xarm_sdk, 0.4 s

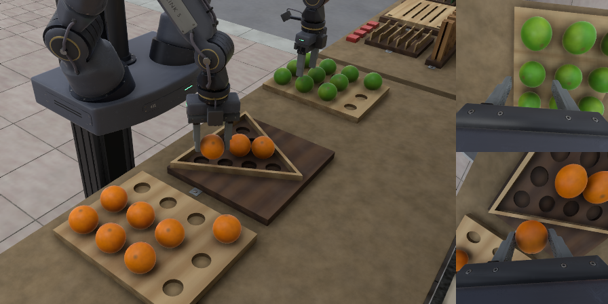R 422 -135 105, 0 0 -100, 69 72 0, 56. L 378 378 97, 0 0 -100, -1 100 0, 70. Base. Camera 952 -806 701, -48 66 -58, 79 61 3
right.set_servo_cartesian([421.8, -135.0, 105.1, -179.8, 0.2, 136.1])
right.set_gripper_position(431)
left.set_servo_cartesian([377.6, 378.2, 96.9, -180.0, 0.0, -179.5])
left.set_gripper_position(541)
base.move(0.0, 0.0, 0.0)

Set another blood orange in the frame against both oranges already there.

right.set_servo_cartesian([469.4, -60.9, 92.8, -180.0, 0.1, 131.1])
right.set_gripper_position(413)
left.set_servo_cartesian([377.6, 378.6, 96.7, -179.9, 0.0, -179.5])
base.move(-0.1, 0.0, 0.0)
